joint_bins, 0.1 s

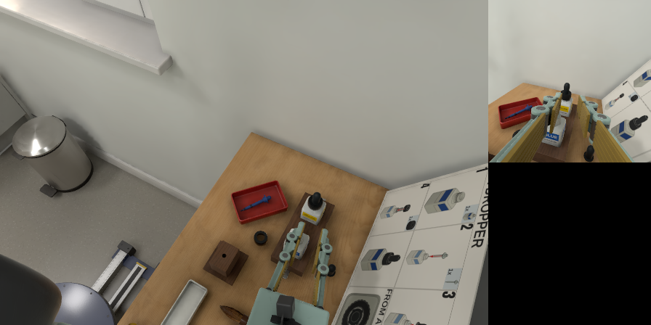R joints -18 66 101 93 71 15, 704 547 991, -16 94 -31, 99 17 -1, 34. Torso joints 285. Camera 749 260 1689, -31 46 -83, 87 49 -4

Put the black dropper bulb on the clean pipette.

125 123 127 122 113 139 50 128
